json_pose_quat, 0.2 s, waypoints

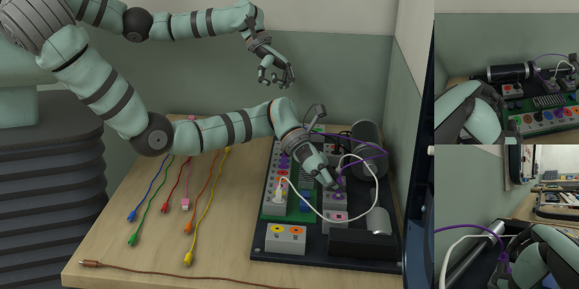R 585 -397 905, 63 -39 -68, -49 -87 5, 5, tips 16 26 91, 15 50 92, 5 38 53. L 586 -67 1013, -38 -56 -74, -92 31 25, 11, tips 14 -23 91, 14 -57 91, 6 -36 62. Base. Camera -45 -1351 1484, 32 86 -40, 94 -35 1
{"right": {"position": [0.585, -0.397, 0.905], "rotation": [0.124, 0.888, -0.223, 0.383], "gripper": 0.005, "thumb": [0.016, 0.026, 0.091], "index": [0.015, 0.050, 0.092], "middle": [0.005, 0.038, 0.053]}, "left": {"position": [0.586, -0.067, 1.013], "rotation": [0.347, 0.579, -0.730, 0.106], "gripper": 0.011, "thumb": [0.014, -0.023, 0.091], "index": [0.014, -0.057, 0.091], "middle": [0.006, -0.036, 0.062]}, "base": [0.000, 0.000, 0.000]}

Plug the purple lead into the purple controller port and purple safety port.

{"right": {"position": [0.585, -0.397, 0.901], "rotation": [0.121, 0.887, -0.224, 0.385], "gripper": 0.000, "thumb": [0.016, 0.044, 0.081], "index": [0.019, 0.033, 0.080]}, "left": {"position": [0.586, -0.068, 1.013], "rotation": [0.347, 0.581, -0.728, 0.105], "thumb": [0.015, -0.024, 0.090], "middle": [0.006, -0.036, 0.061]}, "base": [0.000, 0.000, 0.001]}
